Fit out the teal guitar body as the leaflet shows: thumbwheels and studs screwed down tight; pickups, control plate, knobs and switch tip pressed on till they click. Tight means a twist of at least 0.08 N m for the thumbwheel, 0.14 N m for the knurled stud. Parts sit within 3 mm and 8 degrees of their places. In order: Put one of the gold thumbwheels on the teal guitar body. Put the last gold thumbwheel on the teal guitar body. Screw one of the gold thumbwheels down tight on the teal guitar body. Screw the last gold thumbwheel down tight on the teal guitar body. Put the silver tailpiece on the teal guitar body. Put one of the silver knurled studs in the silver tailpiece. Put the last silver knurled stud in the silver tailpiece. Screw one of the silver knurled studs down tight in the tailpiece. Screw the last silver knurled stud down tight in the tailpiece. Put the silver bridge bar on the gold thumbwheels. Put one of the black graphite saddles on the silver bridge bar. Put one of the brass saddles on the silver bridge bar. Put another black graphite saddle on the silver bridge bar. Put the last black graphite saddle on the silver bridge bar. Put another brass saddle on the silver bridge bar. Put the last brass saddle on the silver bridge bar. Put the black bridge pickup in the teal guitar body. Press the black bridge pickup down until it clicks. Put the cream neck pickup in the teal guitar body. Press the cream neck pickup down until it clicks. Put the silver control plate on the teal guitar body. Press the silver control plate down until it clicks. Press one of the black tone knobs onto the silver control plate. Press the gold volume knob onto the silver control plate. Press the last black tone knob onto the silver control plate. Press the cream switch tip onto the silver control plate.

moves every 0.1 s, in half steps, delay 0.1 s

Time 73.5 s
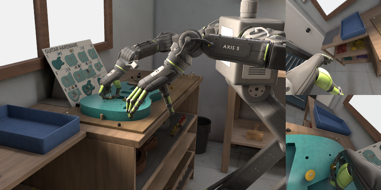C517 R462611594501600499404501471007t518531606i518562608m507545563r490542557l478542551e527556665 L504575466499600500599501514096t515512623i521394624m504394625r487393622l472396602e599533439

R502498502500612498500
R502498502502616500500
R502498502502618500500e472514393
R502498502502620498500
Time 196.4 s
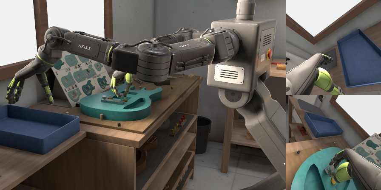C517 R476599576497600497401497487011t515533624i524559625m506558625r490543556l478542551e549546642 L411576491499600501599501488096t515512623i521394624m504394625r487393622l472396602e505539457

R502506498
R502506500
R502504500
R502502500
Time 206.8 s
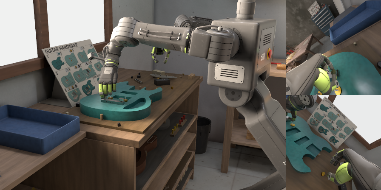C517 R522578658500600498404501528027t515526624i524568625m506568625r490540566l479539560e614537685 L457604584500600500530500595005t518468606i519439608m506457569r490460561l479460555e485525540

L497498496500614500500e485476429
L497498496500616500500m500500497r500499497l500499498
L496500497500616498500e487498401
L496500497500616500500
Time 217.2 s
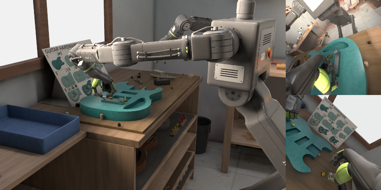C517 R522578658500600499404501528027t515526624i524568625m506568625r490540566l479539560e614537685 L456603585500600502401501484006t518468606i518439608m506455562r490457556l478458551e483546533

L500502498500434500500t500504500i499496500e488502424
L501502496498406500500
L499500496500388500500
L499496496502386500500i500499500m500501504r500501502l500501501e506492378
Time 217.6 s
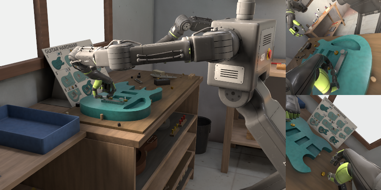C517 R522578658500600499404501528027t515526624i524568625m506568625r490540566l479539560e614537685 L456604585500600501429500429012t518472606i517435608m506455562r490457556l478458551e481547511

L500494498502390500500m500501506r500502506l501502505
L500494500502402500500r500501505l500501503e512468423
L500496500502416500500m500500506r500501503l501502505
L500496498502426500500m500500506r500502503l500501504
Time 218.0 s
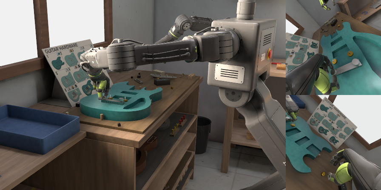C517 R522578658500600499404501528027t515526624i524568625m506568625r490540566l479539560e614537685 L455604584500600500494500400011t518472606i517435608m506456569r490459561l478460555e483541494

L502496498502430500500r500502504e505466478
L502496498502434500500
L504496499500438500500m500500501l501500501e501492494
L504500499500438500500r500499501l501500501
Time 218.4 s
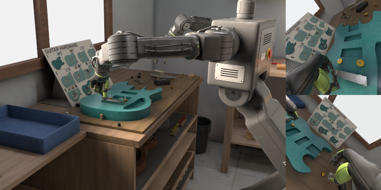C517 R522578658500600499404501528027t515526624i524568625m506568625r490540566l479539560e614537685 L456604584500600500541500409011t518472606i517435608m506456573r490461565l478461559e484536490

L500498498500432500500r500499501
L500494500500422500500r500499501
L502498500500416500500m500500501
L502498500500404502500
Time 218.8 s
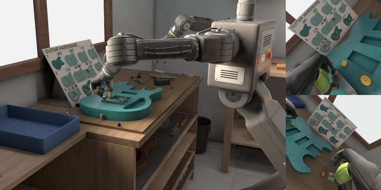C517 R522578658500600499404501528027t515526624i524568625m506568625r490540566l479539560e614538685 L456604584500600501583500445011t518472606i517435608m507456574r490460566l479461559e482538494

L502500498500390502500e483510581
L504498499500384500500
L504498499498382500500
L504498499498382500500e500518607
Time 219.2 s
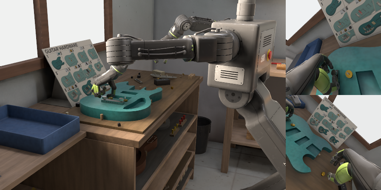C517 R522578658500600499404501528027t515526624i524568625m506568625r490540566l479539560e614538685 L456604583500600502597500525011t518472606i517435608m507456574r490460566l479461559e480542513

L506500499498382498500e506502606
L506500499498382498500e511472604
L506500499496384497500e517456601
Re498496500 L504494499498396500500e521458587
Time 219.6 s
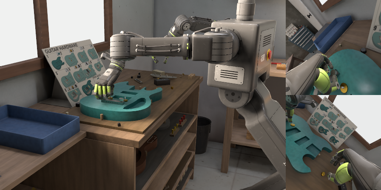C517 R522578658500600499404501528027t515526624i524568625m506568625r490540566l479539560e614538685 L457605583500600501544499590011t518472606i517435608m507456574r490460566l479461559e482538534

Re498494500 L502492500500414500500e519472567
L502500498500450500500e511496538
L502498498500482500500
hold
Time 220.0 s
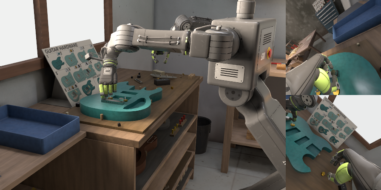C517 R522578658500600499404500528027t515526624i524568625m506568625r490540566l479539560e614537685 L457604584500600500504500600011t518472606i517435608m507456574r490460566l479461559e485534542

hold
Lt500496500i501505499
Lt500495500
Li501505500
Lt500502500i500505500
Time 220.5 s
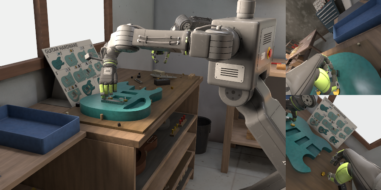C517 R522578658500600499404501528027t515526624i524568625m506568625r490540566l479539560e614537685 L457604584500600500504500600007t518469606i518438608m507456574r490460566l479461559e485534543

Lt500500499i500501499
Lt500497498i500504497m500500497r500500498l500500498
Lt501492497i501506496r500500497
Lt501492497m500500497l501500497
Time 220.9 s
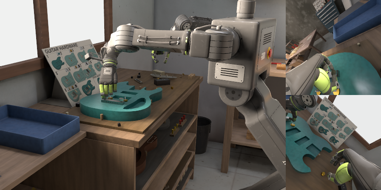C517 R522578658500600499404501528027t515526624i524568625m506568625r490540566l479539560e614537685 L457604584500600501504499600006t517469606i518440607m507456573r490460565l479461558e485534542

L500498498500504500500t501492497i502508497m500500497r500500497
L501500496500530500500m500500497r500500497l501499498
L499500496500564500500m500500497l500500498
L497500496500592500500i501509496m500500497r500500497l500500498e490464456
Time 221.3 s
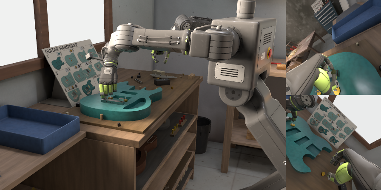C517 R522578658500600498404500528027t515526624i524568625m506568625r490540566l479539560e614537685 L457604584500600500520500598005t518468606i519439608m507456569r490460561l479460556e484532539

L495500495500608500500
L495500495500616498500m500500497r500499497l500499498
L494500497500618498500e490468420
L496500497502616500500m500500497l500499498
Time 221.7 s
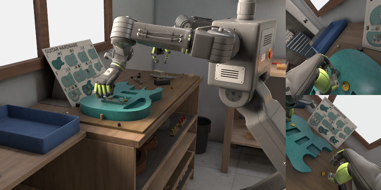C517 R522578658500600498404500528027t515526624i524568625m506568625r490540566l479539560e614537685 L457604583500600500584500554005t518468606i518439608m507456566r490460558l479460553e481525525

L496500497502616500500
L498500500500618500500m500499498r499499499l500499498
L498500500500616500500e507516398
L500500500500602500500
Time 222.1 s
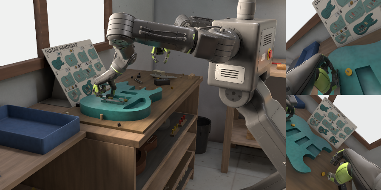C517 R522578658500600499404501528027t515526624i524568625m506568625r490540566l479539560e614537685 L456604583500600500595500470005t518468606i518439608m507455563r490459557l478459551e482524503

L502500500502586500500r500499499e510496451
L502502500502576498500
L502500498500566498500
L502500498500556500500
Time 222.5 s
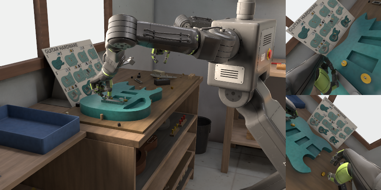C517 R522578658500600499404501528027t515526624i524568625m506568625r490540566l479539560e614537685 L456604584500600500559500419006t518468606i518439608m507455563r490458556l478458551e483522496

L502500500500550500500e499516494
L502500500500548500500e498540484
L502502500502548500500e496562487
L502502500500556500500e497572492
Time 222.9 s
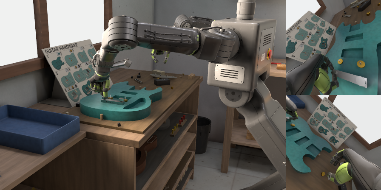C517 R522578658500600499404500528027t515526624i524568625m506568625r490540566l479539560e614537685 L455603584500600500525501403006t518468606i518439608m507455563r490458556l478458551e483529494

L504500501500566500500
L504500501500570500500e497576520
L504502501500580500500e494574544
L504502499500596500500
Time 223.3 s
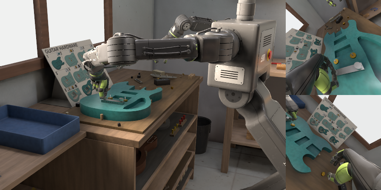C517 R522578658500600499404500528027t515526624i524568625m506568625r490540566l479539560e614537685 L456603585499600501477501403005t518468606i518439608m507455563r490458556l478458551e482544498

L504502499500610500500
L506502499498616500500
L506502499498610500500e503492633
L506502497498596500500
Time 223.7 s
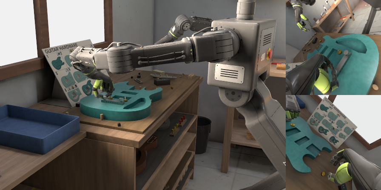C517 R522578658500600499404501528027t515526624i524568625m506568625r490540566l479539560e614537685 L456603585500600502414501449005t518468606i518439608m507455563r490458556l478458551e481547522

L504500497498568500500
L504500497498532500500t499493497i502510494r500499500
L503500496498510502500
hold
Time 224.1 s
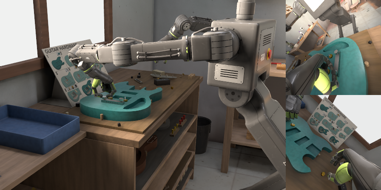C517 R522578658500600499404501528027t515526624i524568625m506568625r490540566l479539560e614537685 L456603585501600503401501486006t518468606i518439608m507455563r490457556l478458551e483546533

L503500496
L503500496498498502500t500497498i501505497
L503502496498494502500t501500500i500501500
L503502496498476500500t500502500i500498500
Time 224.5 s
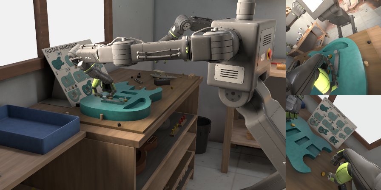C517 R522578658500600499404501528027t515526624i524568625m506568625r490540566l479539560e614537685 L456603585500600502401501486006t517468606i518439608m507455563r490457556l478458551e483546533

L503502496498450500500t500505500i499496500
L501502496498420502500e488500406
L499500496498396502500i500497500
L499496496500388500500t501500500i500498500m500501502r500501501l500501501
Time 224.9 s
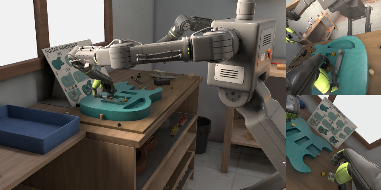C517 R522578658500600498404501528027t515526624i524568625m506568625r490540566l479539560e614537685 L456604585500600501416500446012t517473606i517435608m507455563r490457556l478458551e481547515

L499496496502388500500m500501505r500500503e509486388
L498496498502396502500t500499500m500502507r500502506l501502505
L500494498502410500500m500501507r500501503l501501504e510466437
L502496500502422500500m500500506r500503504
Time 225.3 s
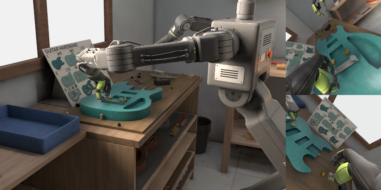C517 R522578658500600499404501528027t515526624i524568625m506568625r490540566l479539560e614537685 L456604584500600500479500402011t518472606i518434608m507457569r490458560l478460554e483542495

L502496498502428500500r500502504l500501505
L502498498502434500500
L502496498500436500500m500500501
L504496499500438500500r500499501
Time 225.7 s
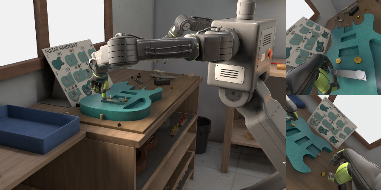C517 R522578658500600499404501528027t515526624i524568625m506568625r490540566l479539560e614537685 L456604584500600501530501405011t518472606i518434608m507456573r490461565l478461559e484536491

L502498498500436500500r500499501
L500498498500426500500
L500498500500418502500
L502496500500410502500
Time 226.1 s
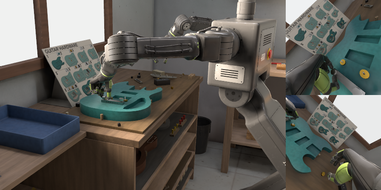C517 R522578658500600499404501528027t515526624i524568625m506568625r490540566l479539560e614537685 L456604584500600501573500432011t518472606i518434608m507457574r490460566l478461560e483537494

L502498498500396500500
L502498498500386500500
L504498499498382500500e488512603
L504498499498382500500
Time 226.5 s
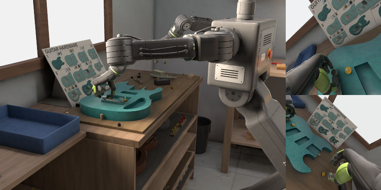C517 R522578658500600499404501528027t515526624i524568625m506568625r490540566l479539560e614538685 L456604583500600502600500503011t518472606i518434608m507457574r490460566l478461560e480541510

L504498499496382499500e504518607
L506500499496382497500e510492608
Re498496500 L506500499498382498500e514460605
L506498499498390500500e518454593
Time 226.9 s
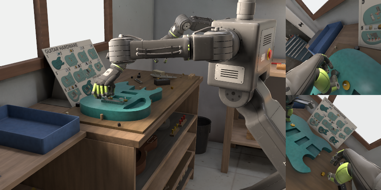C517 R522578658500600499404501528027t515526624i524568625m506568625r490540566l479539560e614537685 L457605583501600501562499579011t518472606i518434608m507457574r490460566l478461560e482539532

Re500500502 L504494501498406500500e520464575
L502494500500432500500e517482553
L502496498500466500500
hold
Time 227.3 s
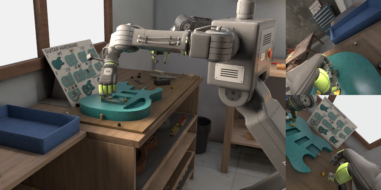C517 R522578658500600498404501528027t515526624i524568625m506568625r490540566l479539560e614537685 L457604584500600500505500600011t517472606i518434608m507457574r490460566l478461560e485534543

hold
L500498498
Lt500495500i500506499
hold
